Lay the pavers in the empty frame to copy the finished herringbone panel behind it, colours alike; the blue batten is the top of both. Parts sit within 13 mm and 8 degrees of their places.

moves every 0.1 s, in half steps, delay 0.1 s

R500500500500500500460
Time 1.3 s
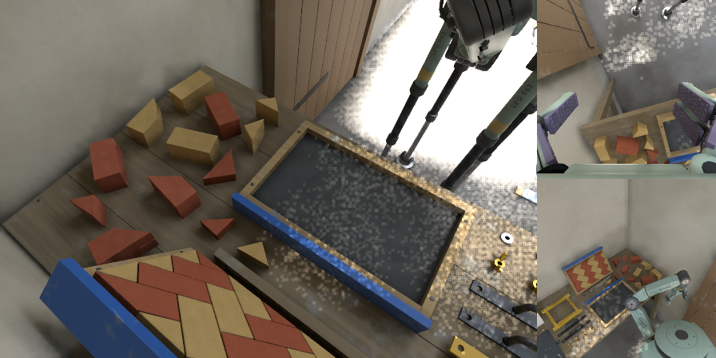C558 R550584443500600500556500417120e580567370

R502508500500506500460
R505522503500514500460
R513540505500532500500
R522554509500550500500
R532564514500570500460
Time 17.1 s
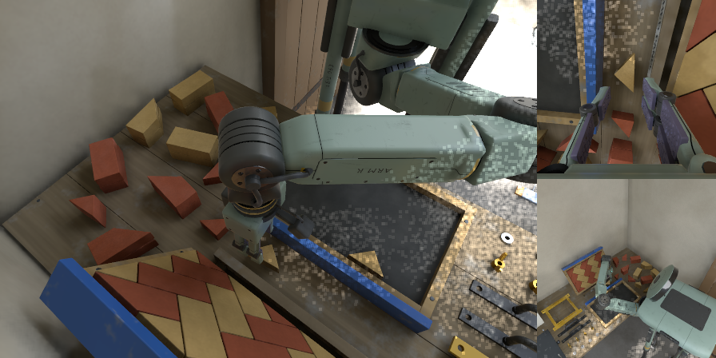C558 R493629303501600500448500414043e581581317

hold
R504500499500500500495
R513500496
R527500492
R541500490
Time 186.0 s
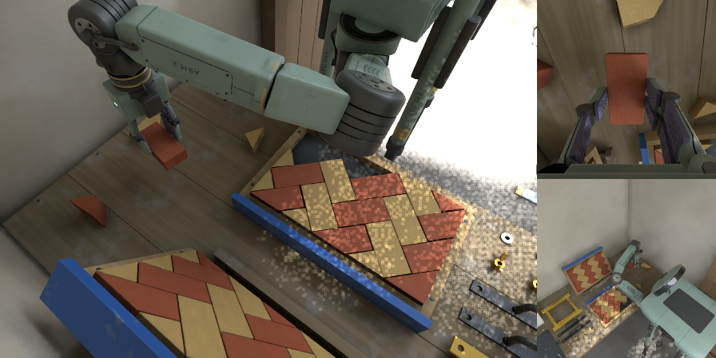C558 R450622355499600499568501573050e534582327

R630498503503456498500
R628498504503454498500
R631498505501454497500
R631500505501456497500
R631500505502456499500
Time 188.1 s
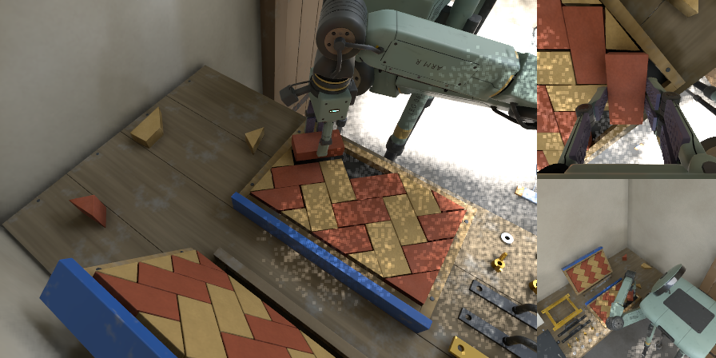C558 R524630358500600500487500599050e611591345

R500510500
R497508499
R496506497
R498504497
R498506497
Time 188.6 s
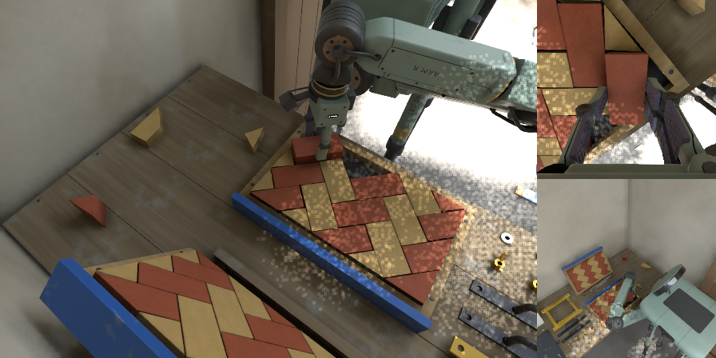C558 R524632357500600500487500599050e611592345

R499508498
R500508500
R500508500
R500510500
hold
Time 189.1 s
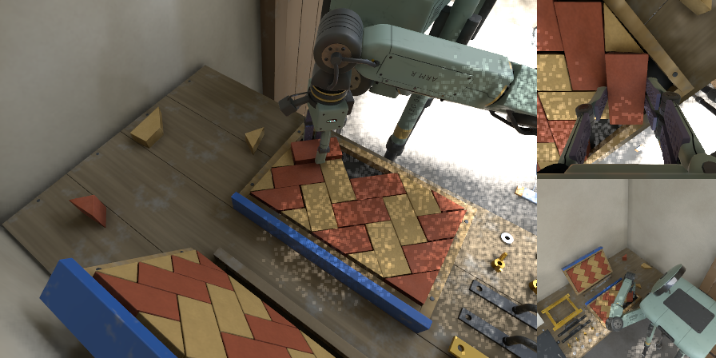C558 R523635357500600500487500599050e611593344

hold
R500498500
hold
R500500500500500500514
hold
hold
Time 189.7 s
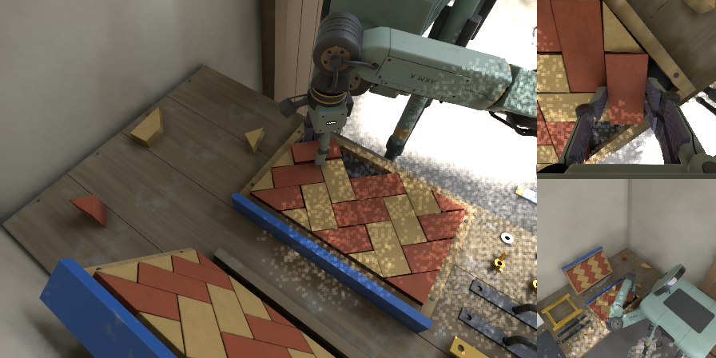C558 R523635357500600500487500599054e611593344

hold
hold
hold
hold
R500492500
R500482500
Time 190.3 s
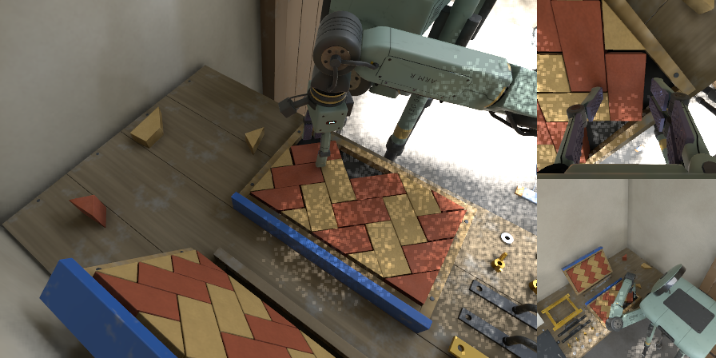C558 R523635357500600500487500599064e611593344

R498468501
R495458503500498500500
R476464506500492500500
R456480511500488500500
R429492517500482500500e429446475
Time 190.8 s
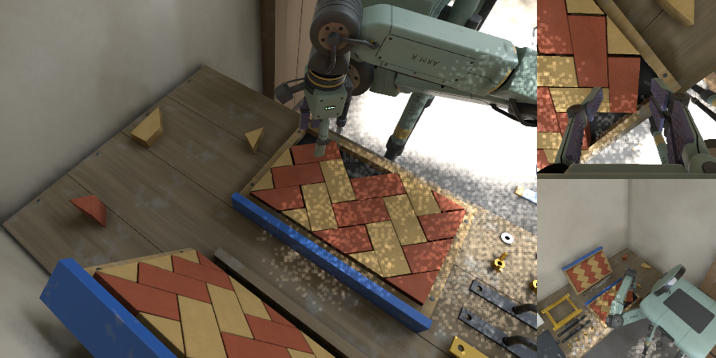C558 R520627358499600500483500599064e608588344

R405498523502474499500e396460448
R389500527500470500500e363486427
R379500529500468500500e342510421
R375500531500466500500e335520434
R375500531501466502500e341520458
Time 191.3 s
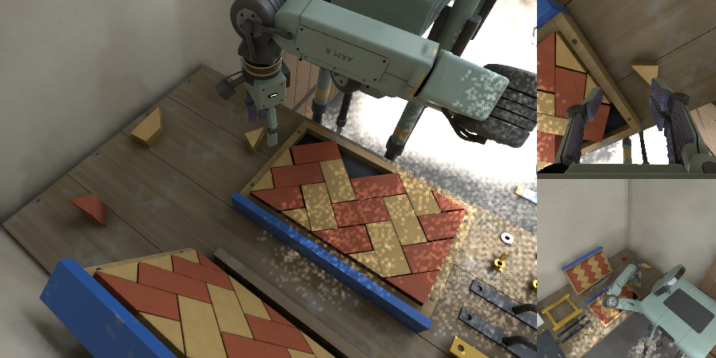C558 R489626366501600500455500590064e568581327

R378500531499466503500e355506482
R373502532499466503500e357506497
R377502530499468503500e373496514
R377502530501466502500e374508520
R375500531499466503500e374510529
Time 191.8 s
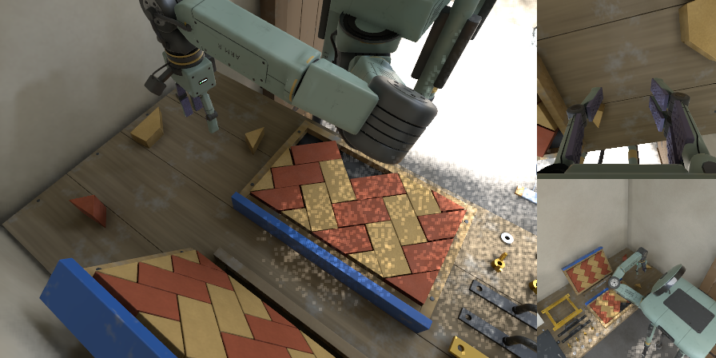C558 R456626374501600500430500571064e531582327

R377504530499468503500e387502540
R388508526499470503500e404494546
R407512522499474503500e424500540
R434512514499482503500
R458512507501490502500
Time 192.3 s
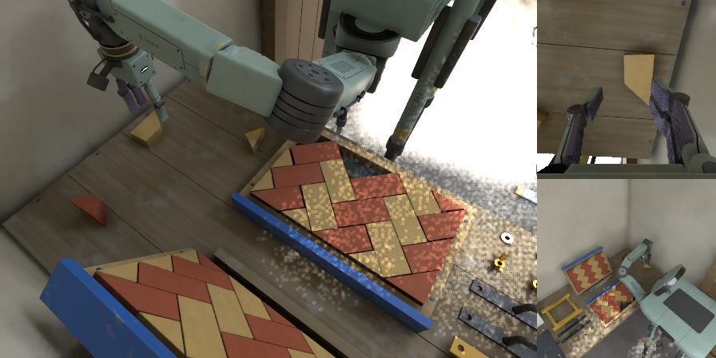C558 R429628381500600500415501552064e507582338

R480508502501494502500
hold
hold
R500500500
hold
R500508500500502500500
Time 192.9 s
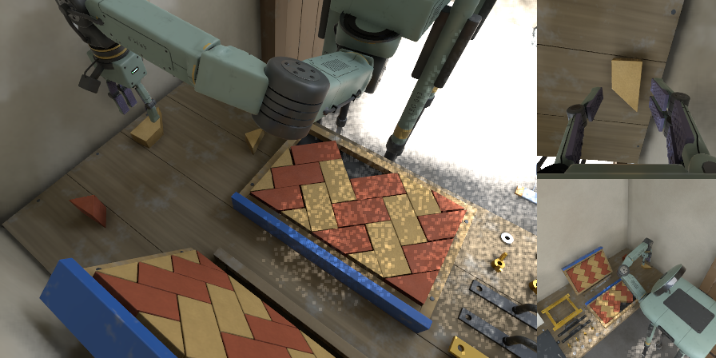C558 R426629381500600500413500550064e505583339

R501518497500506500500
R501532497
R500540500500504500500
R500540500
R499532498
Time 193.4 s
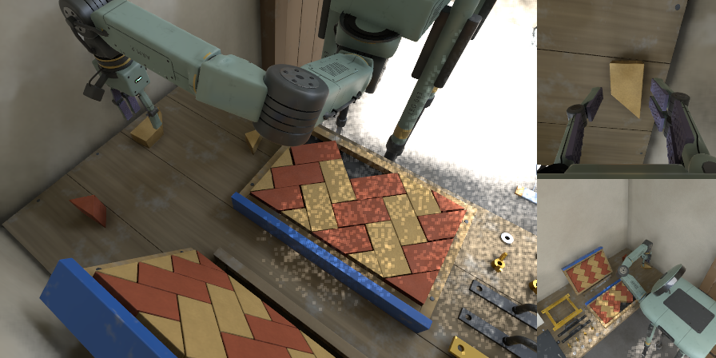C558 R426635381500600500415500553064e505586337

R500524500
R500516500
hold
R502502499
hold
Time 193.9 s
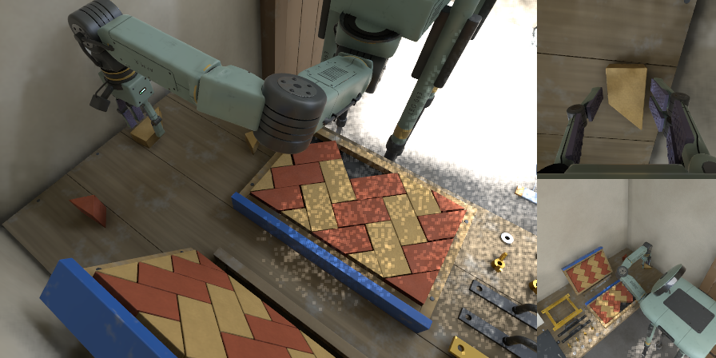C558 R426641381500600500415500553064e505588336

R500500500
R500500500500500500477
hold
R500500500
hold
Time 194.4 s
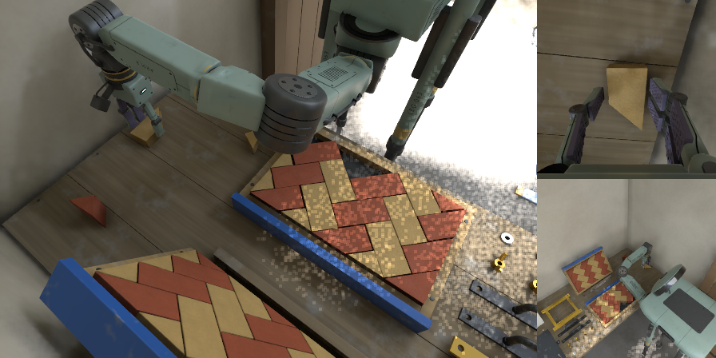C558 R426641381500600500415500553058e505588336

hold
hold
hold
R500490500
R500478500
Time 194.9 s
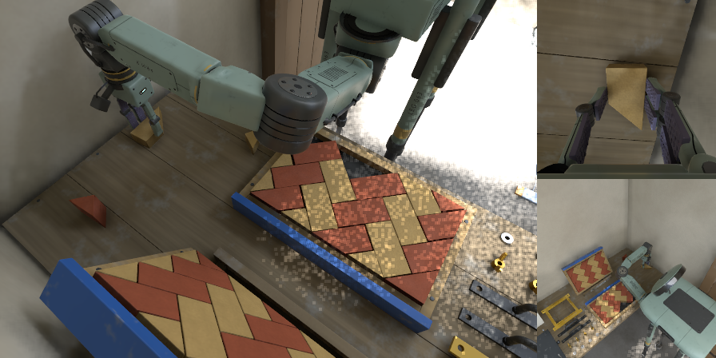C558 R426641380500600500415500553050e505588336

R509456500500498500500
R522436495500496500500
R545430486500492500500
R570438482500488500500e553492475
R594458475500484500500e572508460
